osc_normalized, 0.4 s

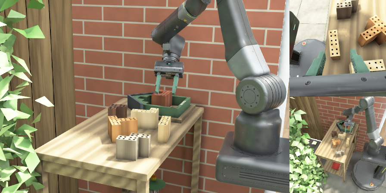R 410 -130 162, -6 68 -73, 100 10 0, 52. Base. Camera 30 1202 525, 32 -91 -27, -94 -33 1

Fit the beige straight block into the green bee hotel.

[-0.106, 0.379, -0.191, 0.280, 0.025, 0.051, 0.05, 0.000, 0.000, 0.000]
